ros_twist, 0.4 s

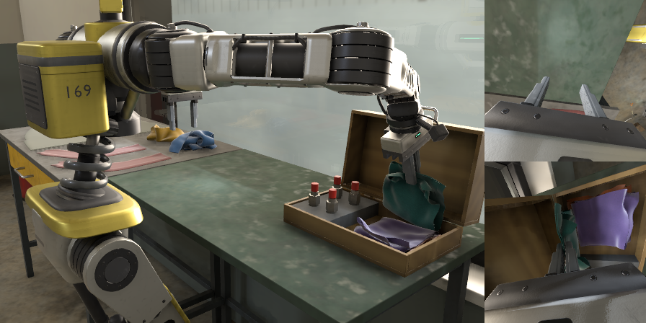R 512 -391 899, 34 -1 -94, -94 1 -34, 5. L 350 269 931, 0 0 -100, -100 8 0, 60. Base. Camera -343 -896 1207, 59 76 -28, 78 -62 -1

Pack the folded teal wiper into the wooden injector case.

right_twist: {linear: {x: -0.028, y: -0.001, z: -0.051}, angular: {x: 0.01, y: -0.04, z: 0.00}}
right_gripper: {position: 0.004}
left_twist: {linear: {x: 0.000, y: 0.000, z: 0.000}, angular: {x: 0.00, y: 0.00, z: 0.00}}
left_gripper: {position: 0.060}
cmd_vel: {linear: {x: 0.000, y: 0.000}, angular: {z: 0.000}}
